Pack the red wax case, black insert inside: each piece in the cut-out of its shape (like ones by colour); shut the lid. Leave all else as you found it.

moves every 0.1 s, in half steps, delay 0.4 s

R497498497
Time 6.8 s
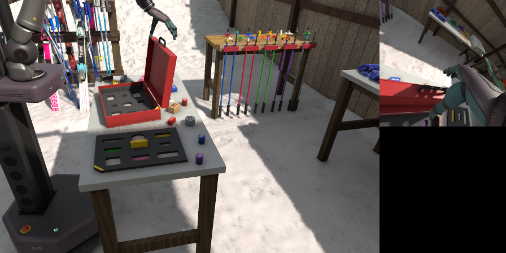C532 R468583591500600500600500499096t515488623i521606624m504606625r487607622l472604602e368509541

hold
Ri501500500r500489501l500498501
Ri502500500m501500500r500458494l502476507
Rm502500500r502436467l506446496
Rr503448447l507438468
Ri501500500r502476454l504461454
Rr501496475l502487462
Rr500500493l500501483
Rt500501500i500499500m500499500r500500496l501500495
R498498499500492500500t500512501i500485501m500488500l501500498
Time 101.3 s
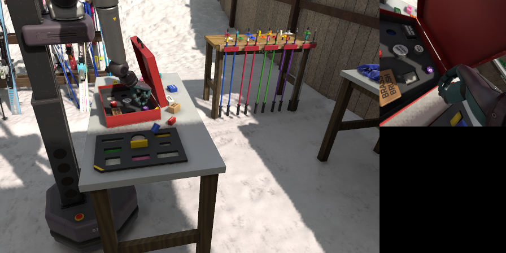C532 R445646533500600500559500581000t517544619i522555623m505555622r490543556l478542551e428508494

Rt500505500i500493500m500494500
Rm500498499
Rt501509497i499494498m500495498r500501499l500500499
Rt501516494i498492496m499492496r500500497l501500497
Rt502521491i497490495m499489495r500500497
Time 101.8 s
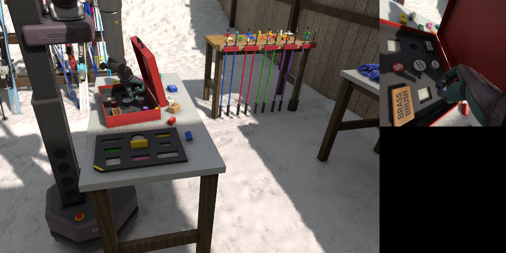C532 R434647551500600500541500591003t515538625i524556626m506555626r490540566l479539560e432512497

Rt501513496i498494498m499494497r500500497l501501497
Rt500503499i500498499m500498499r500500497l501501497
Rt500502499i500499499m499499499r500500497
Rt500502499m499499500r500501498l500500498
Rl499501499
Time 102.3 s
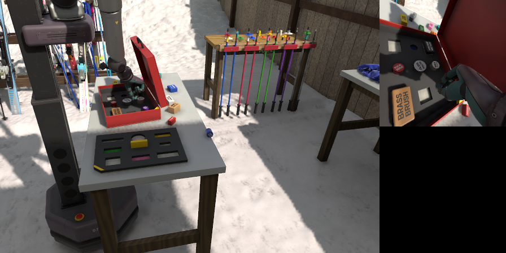C532 R434647551500600500540500591000t515544624i523551625m506550625r490540563l479539557e432512497

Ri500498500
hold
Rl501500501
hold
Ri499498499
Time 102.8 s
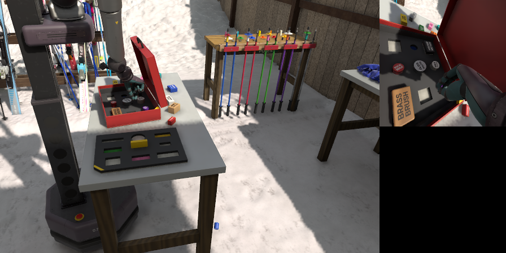C532 R434647551500600500541500591000t515543624i524552625m505551626r490541560l479540554e432512497

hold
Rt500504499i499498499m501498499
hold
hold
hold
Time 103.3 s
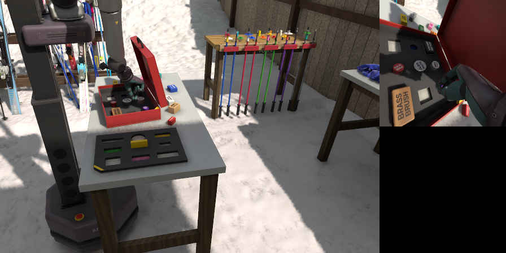C532 R434647551500600500541500591000t515543624i524551626m505550626r490541560l479541555e432512497

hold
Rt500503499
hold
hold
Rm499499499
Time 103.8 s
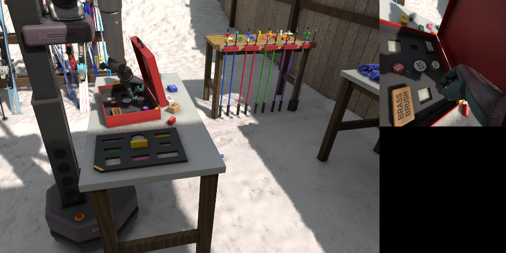C532 R434647551500600500541500591000t515543624i524552625m506550626r490541560l479541555e432512497

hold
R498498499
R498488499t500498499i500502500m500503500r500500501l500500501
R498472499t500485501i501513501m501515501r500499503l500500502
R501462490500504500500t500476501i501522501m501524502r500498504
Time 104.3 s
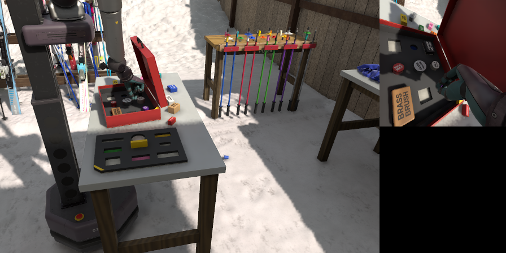C532 R434647551500600500541500591000t515543624i524552625m506550626r490541560l479541555e432512497

R506458479500508500500t500477501i500521501m500518500
R516460453500516500500i499514499m500513499r500500502l500500502
R528464425500526500500r500500502
R543466396500536500500
R555470381500542500500r500501501l500499501e463454491
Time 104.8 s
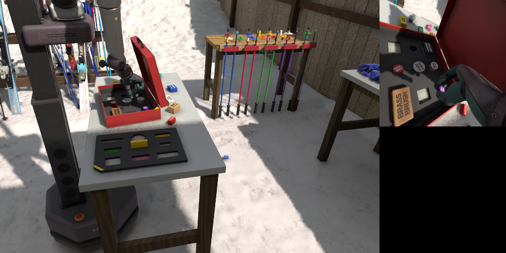C532 R434643551500600500541500591026t515527625i525567626m506568627r490540563l479540556e431509497

R574470382500542500500m500501500l500499501e475458501
R594468392498540499500e488462513
R615464412498534499500e508466529
R630462433498528499500
R640460455500524500500
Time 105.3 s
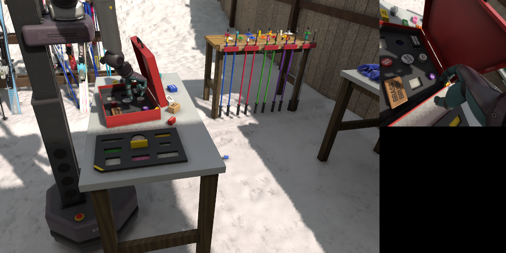C532 R440637537500600501555500583044t515517625i524576625m506576625r490540566l478540558e426499496

R646462471500522500500
R649466487501522498500
R651470498499522498500e547502555
R651476510499524498500e547510555
R651480519498526499500e550516558
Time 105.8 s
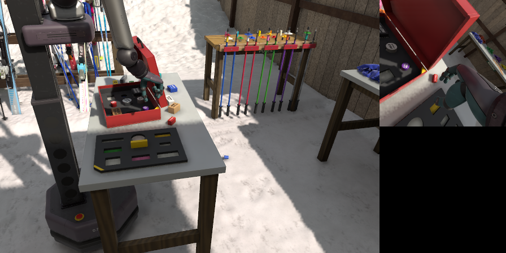C532 R463630520499600500573500568045t515517625i524576625m506577625r490540566l478539559e427493501

R652484527500528500500e553522563
R651486533500530500500
R650490537501530498500
R648492543501530498500
R648496543499532498500
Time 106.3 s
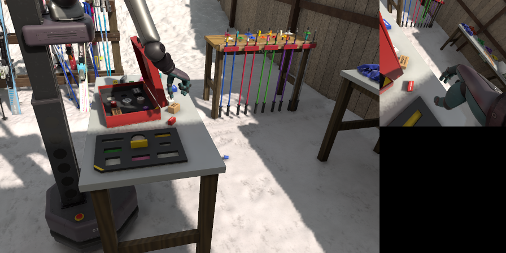C532 R492626520499600500583500556045t515517625i524576625m506577625r490540566l478539559e436494513

R647498547499534498500e556558593
R647502547499536498500
R647506547499540498500
R639514546499542498500
R626522547499544498500
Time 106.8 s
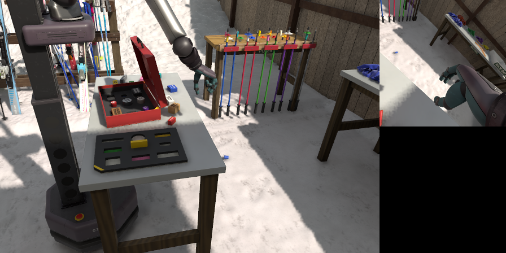C532 R518625526499600501591501541045t515517625i524576625m506577625r490540566l478539559e447500527

R600528542499538498500
R575534534499530498500
R546538522499520498500
R525540514
R508532507
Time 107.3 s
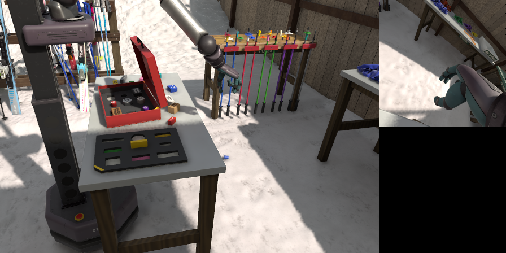C532 R545627534499600500599501517045t515517625i524576625m506577625r490540566l478539559e457516549

R502520501
R498508499500502500500
hold
hold
hold
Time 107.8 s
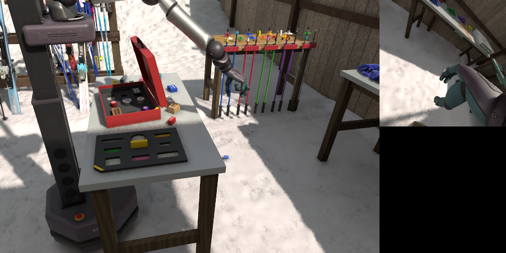C532 R555634538500600500600500503045t515517625i524576625m506577625r490540566l478539559e459531558

hold
R493486496
R486474490
R472460475e495436480
R453454459500502500500
R430448440
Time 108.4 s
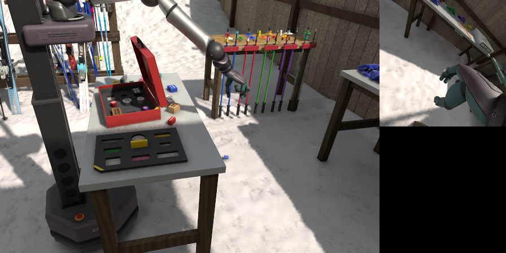C532 R555635538500600500600500502045t515517625i524576625m506577625r490540566l478539559e459533558

R411448426500504500500
R397452416500506500500
R390454412500512500500e457392398
R387460407500518500500e447404387
R387466407500524500500e436416375
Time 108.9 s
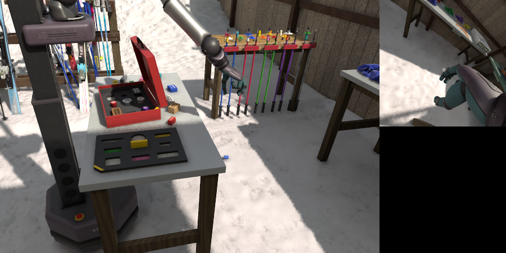C532 R549628532500600500600500501045t515517625i524576625m506577625r490540566l478539559e458521554

R391474414501524502500e439434393
R399484425501524502500e457448446
R401492432501522502500e480460498
R392504433499524502500e498472535
R383514435500528500500
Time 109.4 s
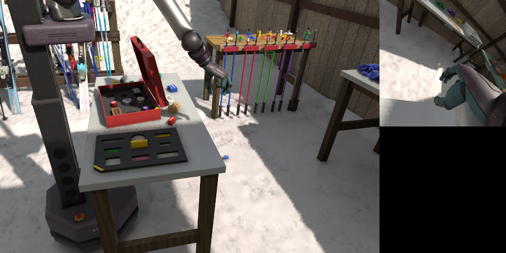C532 R529620514501600500600499490045t515517625i524576625m506577625r490540566l478539559e450501534

R375530437500534500500
R376540445498540499500
R389550458498540499500
R407554469498536499500
R433552479498526499500
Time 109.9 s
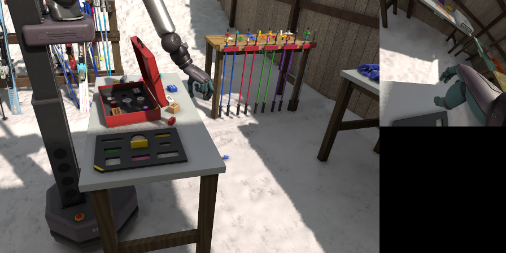C532 R512620503500600501597501477045t515517625i524576625m506577625r490540566l478539559e445493531

R458544488498516499500
R477528493
hold
hold
hold
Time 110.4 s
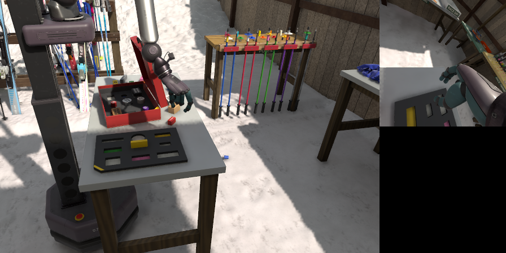C532 R491630494500600501589500454045t515517625i524576625m506577625r490540566l478539559e451499541

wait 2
B497501499
B489504495
B478509491
B466513486
B456517482
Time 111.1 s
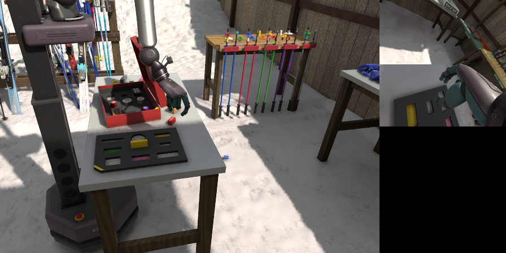C532 R489632494500600500588500452045t515517625i524576625m506577625r490540566l478539559e453503543

B449520479
B443523477
B439524475
B435525473
B435526472
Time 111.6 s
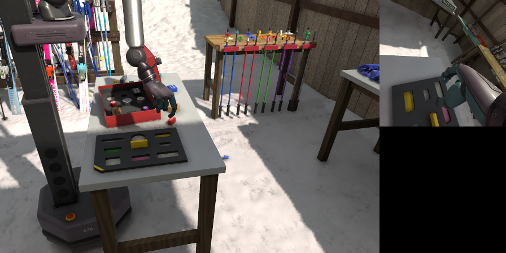C532 R474632489500600500586500449045t515517625i524576625m506577625r490540566l478539559e439502539

B435526473
B438525474
B443523476
B450520478
B457517482
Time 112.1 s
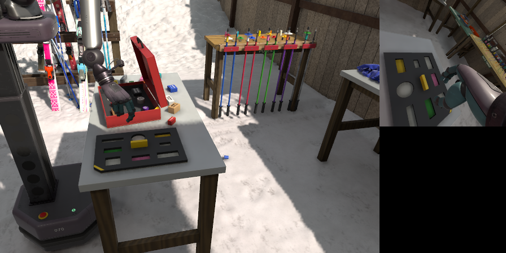C532 R434632479500600500581500441045t515517625i524576625m506577625r490540566l478539559e404503532

B466513486
B476509490
B487504494
B496503498
B500505500
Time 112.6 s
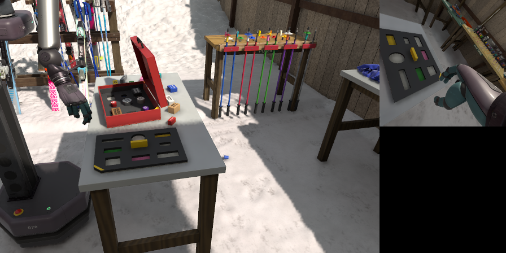C532 R397632474500600500576500435045t515517625i524576625m506577625r490540566l478539559e372503529

B500512500
B499519499
B498526499
B498532498
B498539498
